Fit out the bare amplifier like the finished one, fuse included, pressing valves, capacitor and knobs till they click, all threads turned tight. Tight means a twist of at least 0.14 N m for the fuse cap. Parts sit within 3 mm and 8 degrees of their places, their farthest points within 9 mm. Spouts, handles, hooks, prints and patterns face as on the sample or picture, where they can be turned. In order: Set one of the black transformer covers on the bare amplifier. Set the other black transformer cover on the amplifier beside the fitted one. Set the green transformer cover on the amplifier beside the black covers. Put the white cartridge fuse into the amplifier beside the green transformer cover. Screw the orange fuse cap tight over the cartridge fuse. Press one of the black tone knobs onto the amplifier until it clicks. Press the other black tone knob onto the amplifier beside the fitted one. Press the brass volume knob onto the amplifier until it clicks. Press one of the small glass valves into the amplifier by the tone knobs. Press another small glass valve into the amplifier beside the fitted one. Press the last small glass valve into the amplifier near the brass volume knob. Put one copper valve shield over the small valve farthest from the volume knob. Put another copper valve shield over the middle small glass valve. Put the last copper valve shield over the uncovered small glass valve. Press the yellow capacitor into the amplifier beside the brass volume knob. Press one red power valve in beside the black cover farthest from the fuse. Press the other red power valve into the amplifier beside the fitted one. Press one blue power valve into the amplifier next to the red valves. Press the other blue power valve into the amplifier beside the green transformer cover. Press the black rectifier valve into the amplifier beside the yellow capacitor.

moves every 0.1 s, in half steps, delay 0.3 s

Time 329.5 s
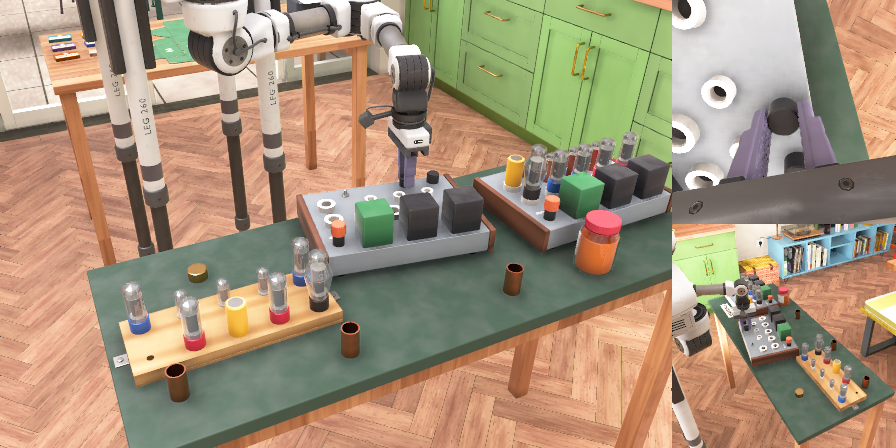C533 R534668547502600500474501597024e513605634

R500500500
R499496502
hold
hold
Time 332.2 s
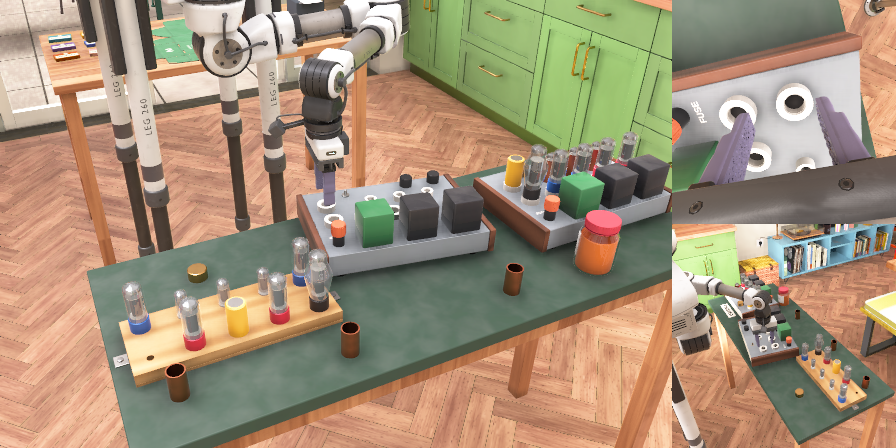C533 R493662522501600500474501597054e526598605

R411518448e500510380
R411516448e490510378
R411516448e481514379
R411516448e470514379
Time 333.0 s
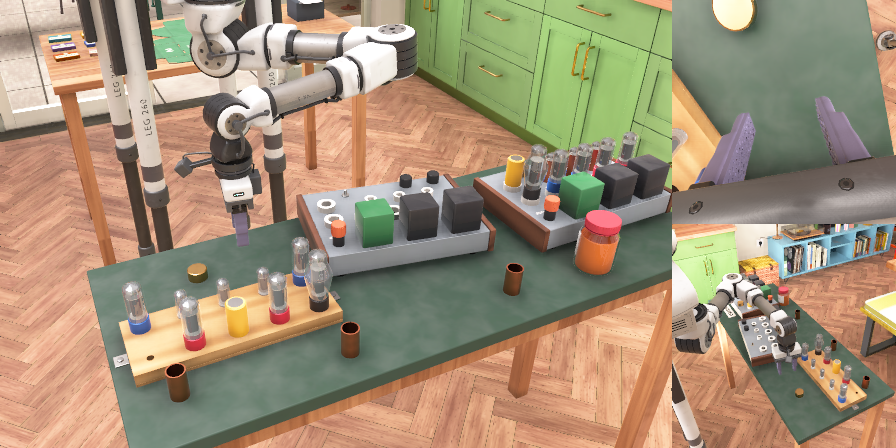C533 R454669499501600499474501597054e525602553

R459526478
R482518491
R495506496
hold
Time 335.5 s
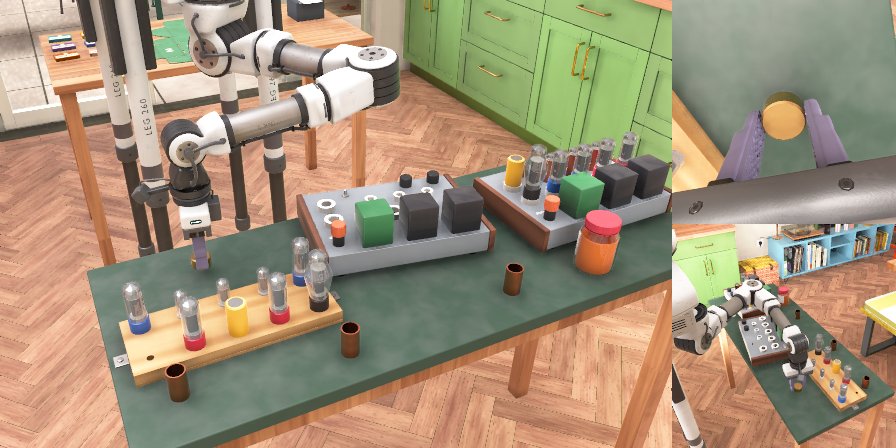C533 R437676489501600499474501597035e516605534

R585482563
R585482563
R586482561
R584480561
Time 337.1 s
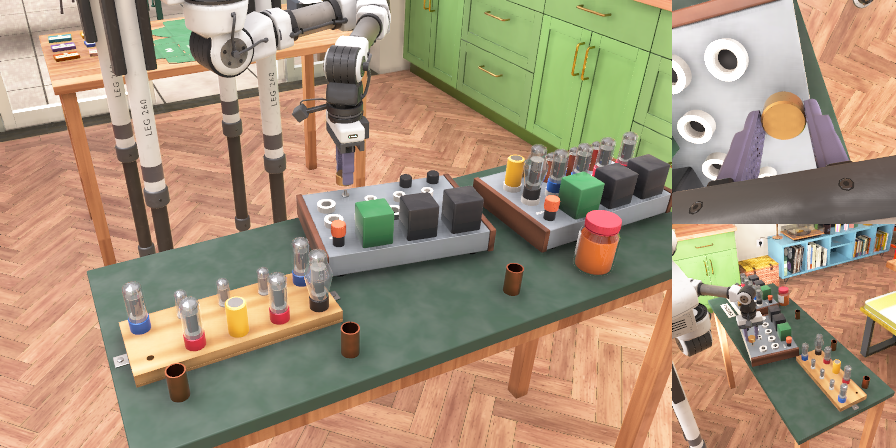C533 R503661538501600500474500597035e517598627

R501514498
R501528498e504522495
R500530500
R500524500
R500522500
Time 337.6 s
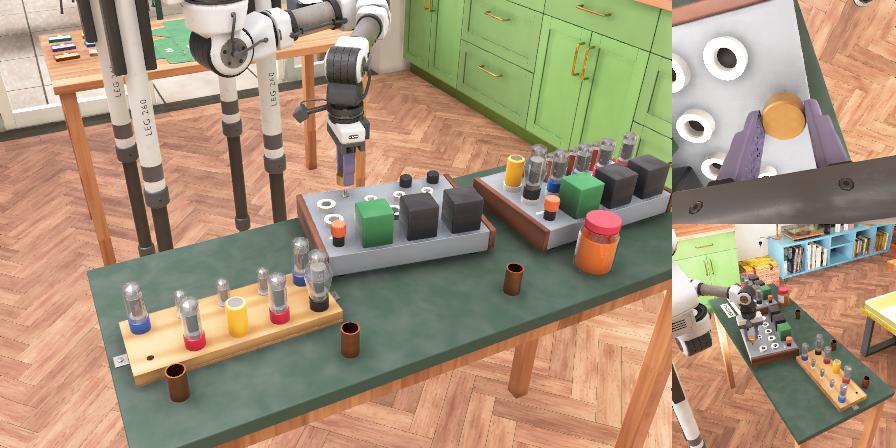C533 R503662538501600500474500597035e517598626

R500522500
R500526500
R500534500
hold
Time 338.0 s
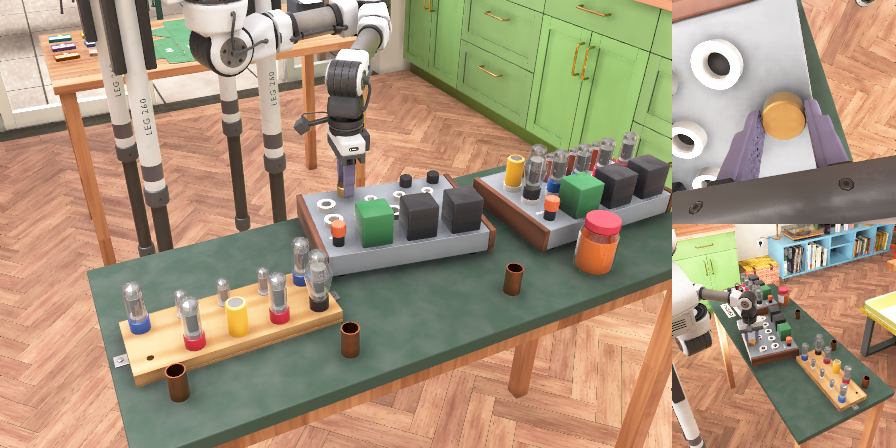C533 R503667537501600500474500597035e517602626

R500532500
hold
hold
R500512500
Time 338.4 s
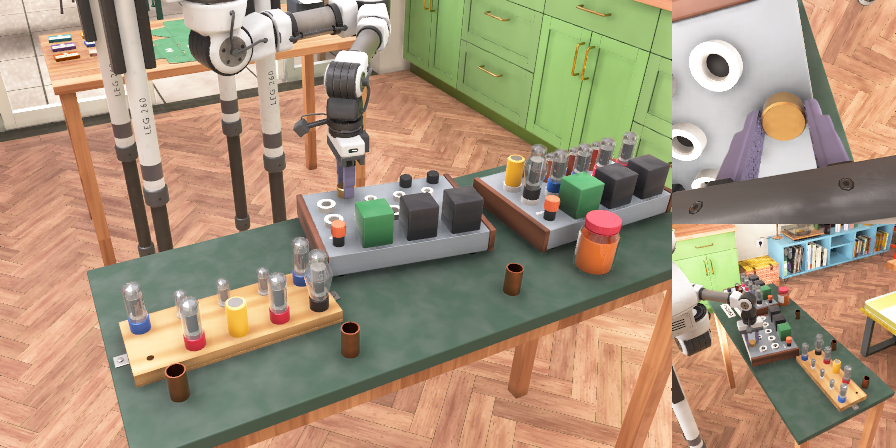C533 R503668537502600499474501597035e518602626

R500498500
R500496500
hold
R500494500
hold
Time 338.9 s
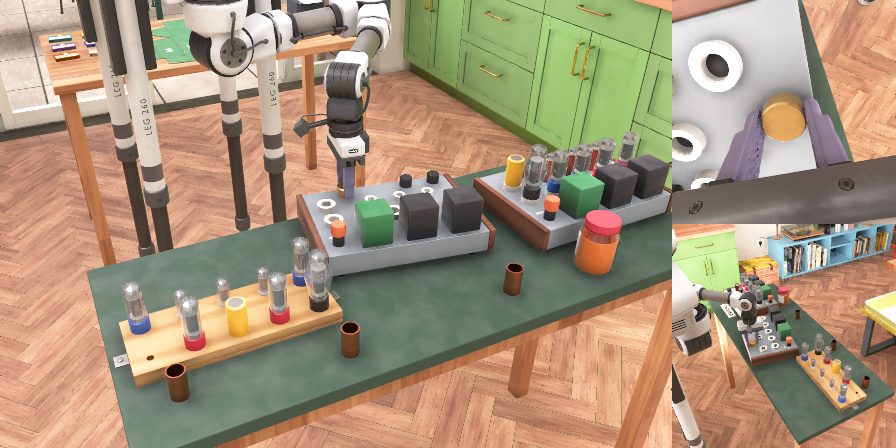C533 R503668537501600499474501597035e517602626

R500496500502500501511
hold
hold
hold
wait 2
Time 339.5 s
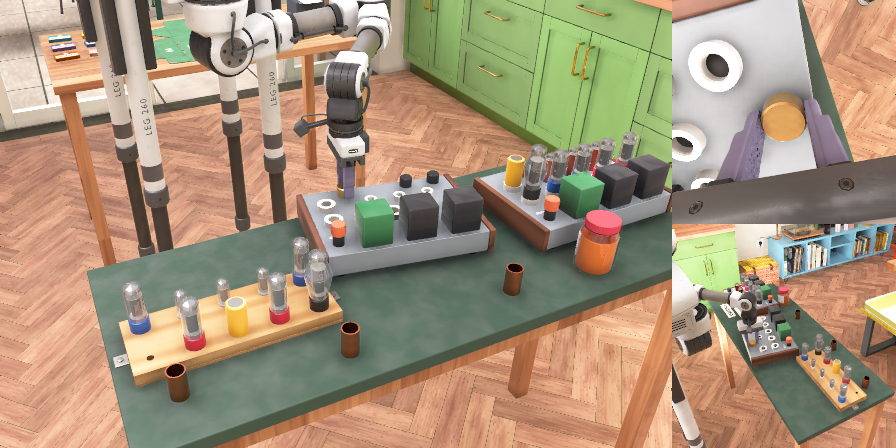C533 R503668537501600500474501597035e517602626

hold
hold
R497472497
R494444489500500500493
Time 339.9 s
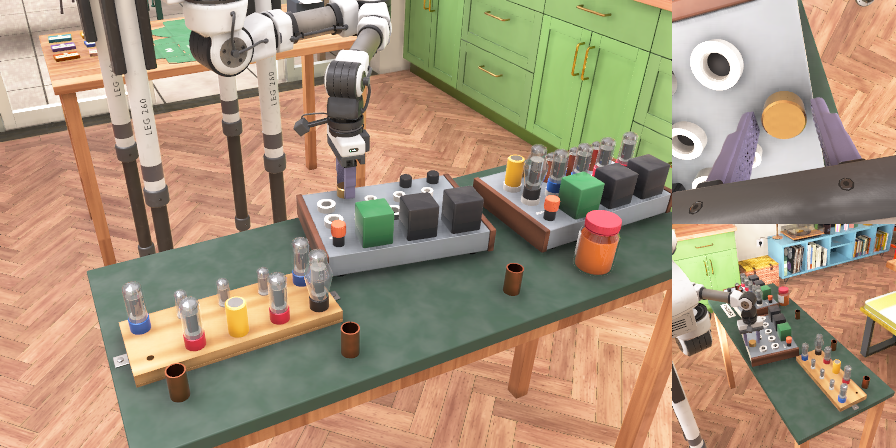C533 R503668537501600500474500597046e518602626

R484430470
R473430449
R462448427
R454470413
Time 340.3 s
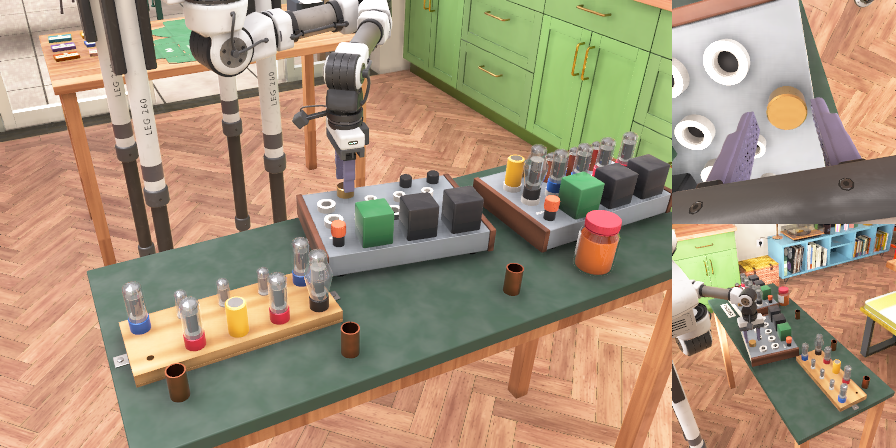C533 R502662536501600500474500597046e518598625

R452488408
R451496406
R451498406
R451500406
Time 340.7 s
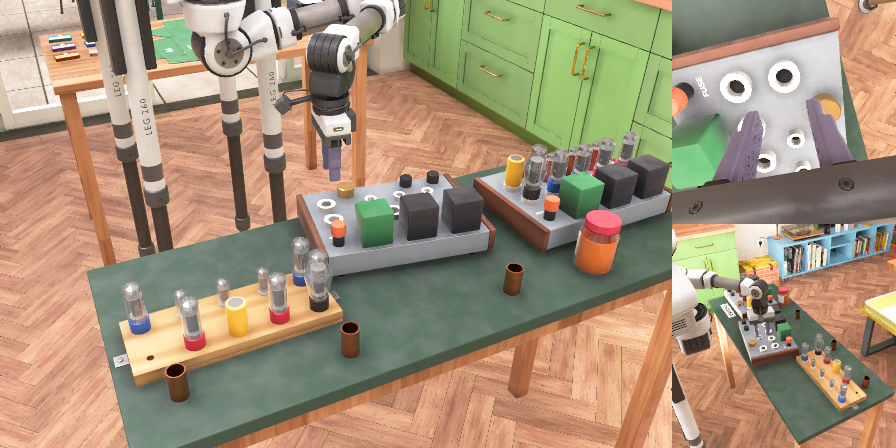C533 R495651522501600500474500597039e525591606

R451500406
R449500405
R451502406
R451508406
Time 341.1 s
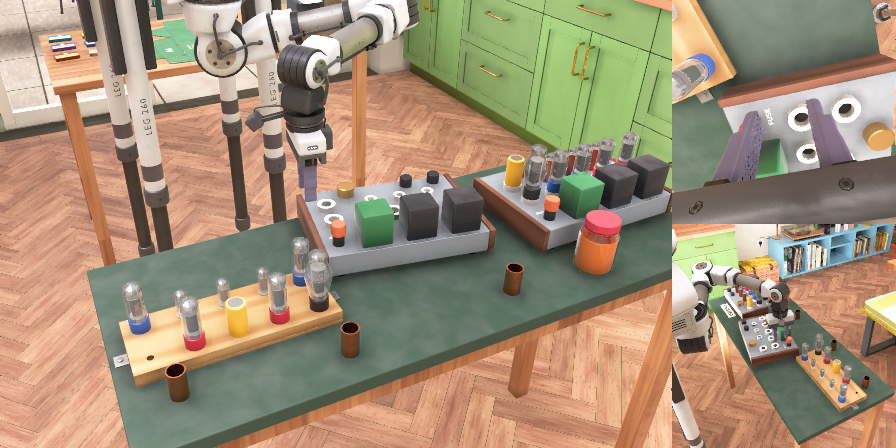C533 R486650504501600500474500597039e528588580

R454526413
R459544424
R474552451e484536447
R489550479
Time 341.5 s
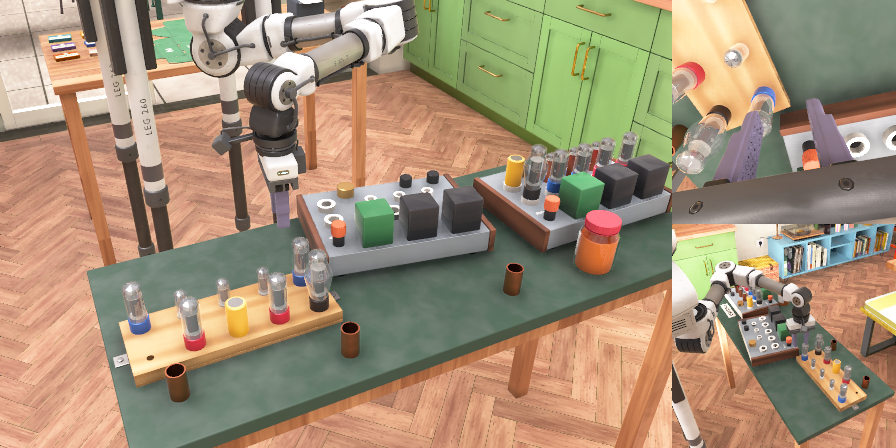C533 R475650483501600500474500597039e523588555

R498530493
hold
R500500500
hold
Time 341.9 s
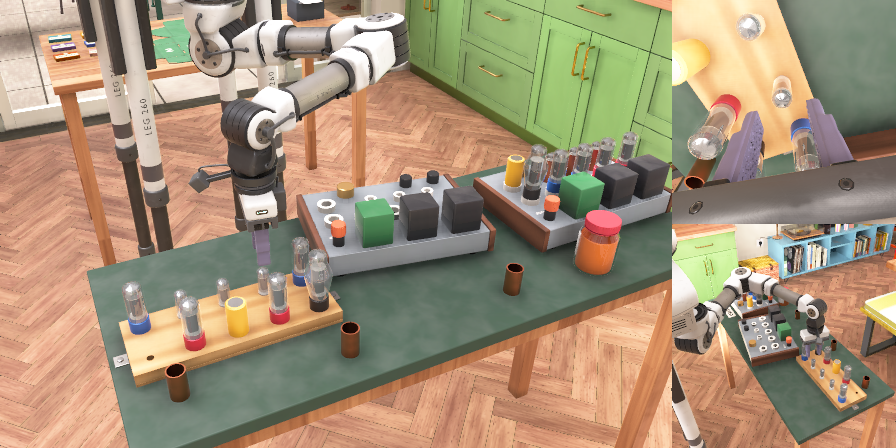C533 R468661469501600500474500597039e519594542

R499504502
R499526502
R500546500
R500554500
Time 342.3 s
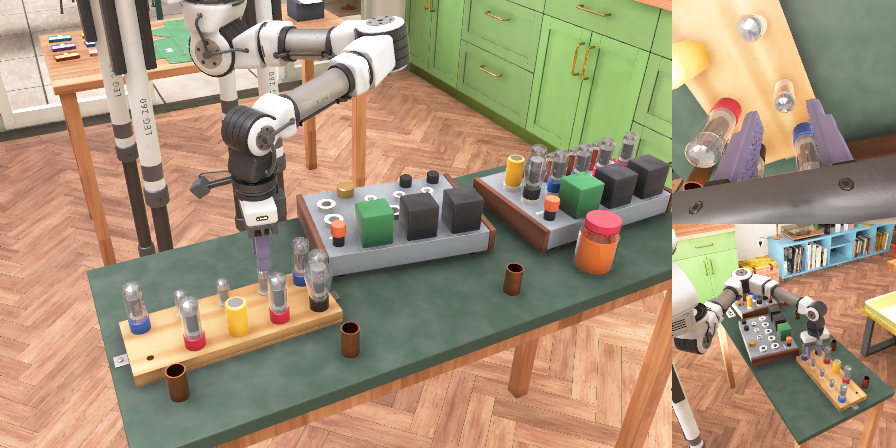C533 R468662469501600500474500597039e519595542

R500546500499500502461
R500528500
R500512500
hold
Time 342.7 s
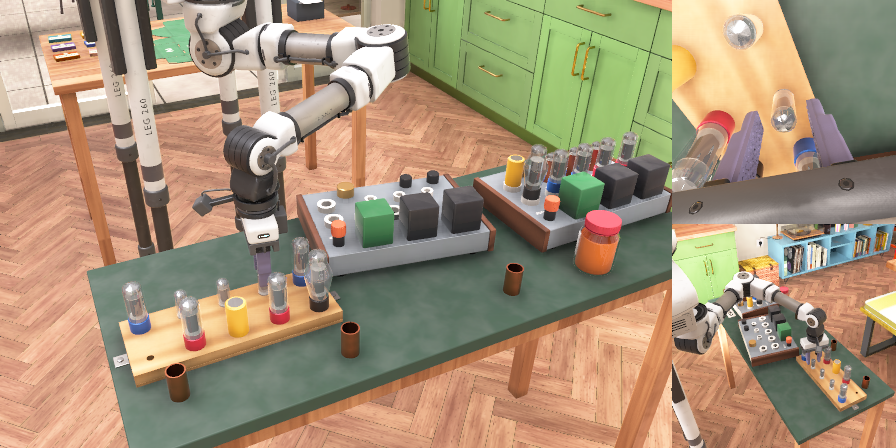C533 R468671469501600500474500597039e520598541

hold
hold
hold
hold
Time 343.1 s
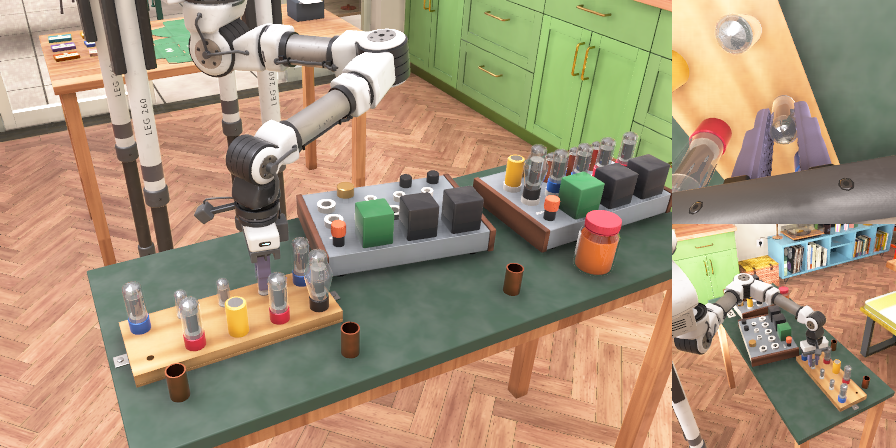C533 R468674469500600500474500597019e520601541

R500482500
R499462502
R503436508
R508418518
R520416538
R531428559
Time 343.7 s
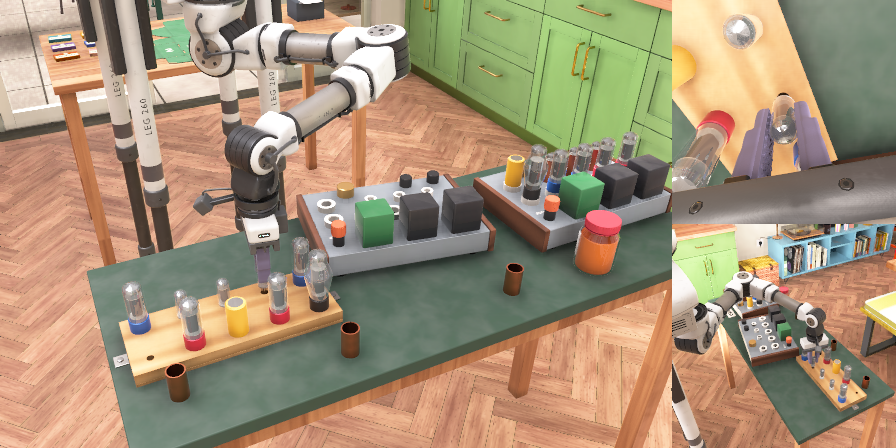C533 R468668469500600500474501597019e520599541

R541452576
R548474585
R556490588
R560498588
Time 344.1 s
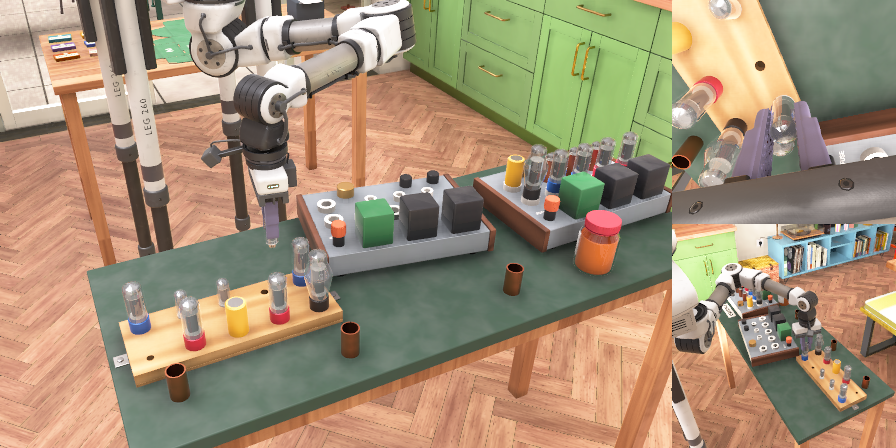C533 R473652479500600499474501597019e523590551

R566502584
R569504581
R573502576
R577502573
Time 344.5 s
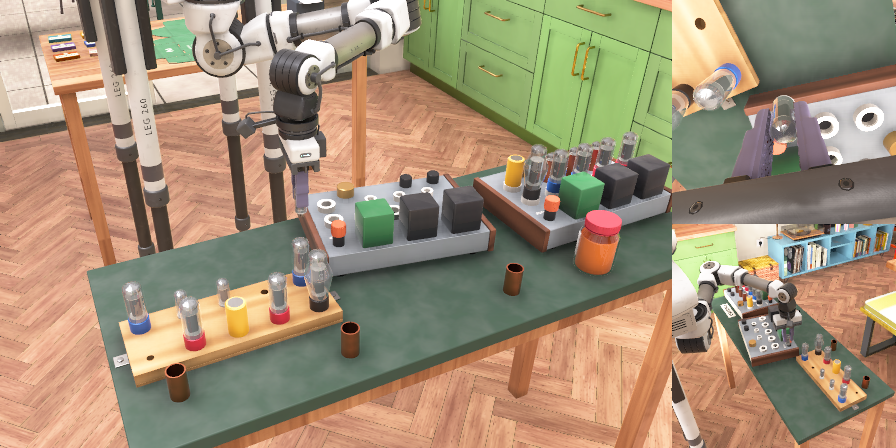C533 R485650498500600499474501597019e527588574

R581502568
R583502562
R587502558
R590502555
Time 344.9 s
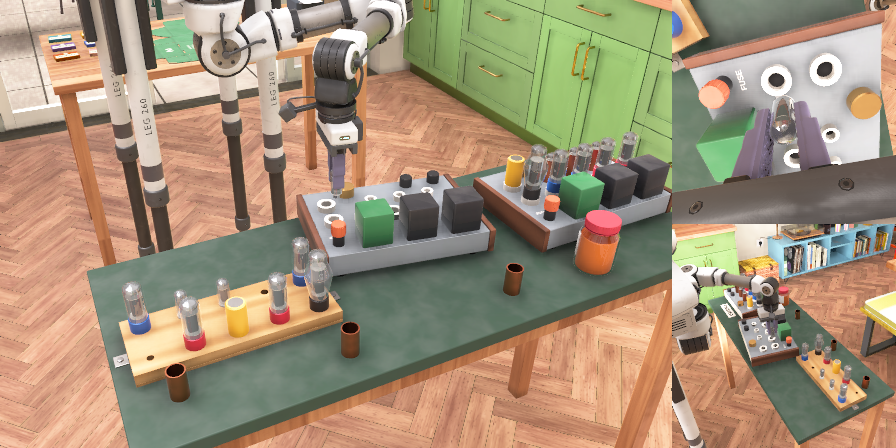C533 R501650515500600499474501597019e526591599

R594502552
R596502546
R598502540
R594504534
